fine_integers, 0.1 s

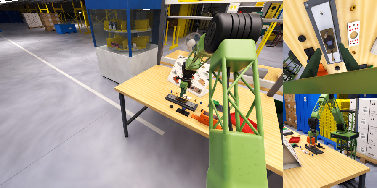R 901 187 83, 0 -1 -100, 95 -30 0, 54. Base. Camera 22 226 666, 76 29 -58, 35 -94 0
90054,18713,8305,25311,18509,-31,5387,0,0,0

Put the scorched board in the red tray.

89999,18806,5068,25332,18534,-29,5387,-11,-15,-1
